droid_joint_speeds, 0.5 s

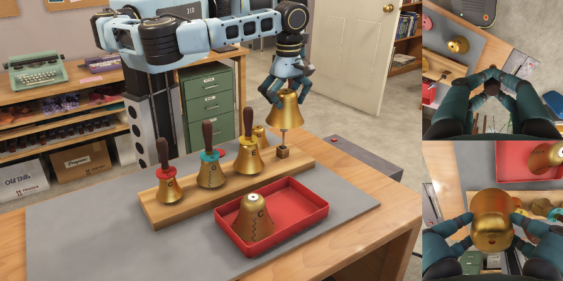R joints 91 14 -85 70 -91 96 -13, 534 -36 244, -1 -1 -100, -34 -94 1, 51, tips 18 -35 119, 19 32 116, -19 29 115, -19 -31 116. L joints 90 61 -83 121 -86 96 155, 408 217 249, 0 0 -100, -9 100 0, 0, tips 19 4 130, 19 -5 131, -19 -4 130, -19 5 130. Torso joints 704. Base. Camera 946 -747 599, -61 62 -49, 74 67 -6

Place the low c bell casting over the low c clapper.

[-0.25, -0.14, -0.16, -0.01, -0.16, -0.27, 0.13, 0.68, 0.000, 0.000, 0.000, 0.000, 0.000, 0.000, 0.000, 0.000, 0.000, 0.000, 0.000, 0.000, 0.00, 0.00, 0.00, 0.00, 0.00, 0.00, 0.00, 1.00, 0.000, 0.000, 0.000, 0.000, 0.000, 0.000, 0.000, 0.000, 0.000, 0.000, 0.000, 0.000, 0.000, 0.000, 0.000, 0.000]
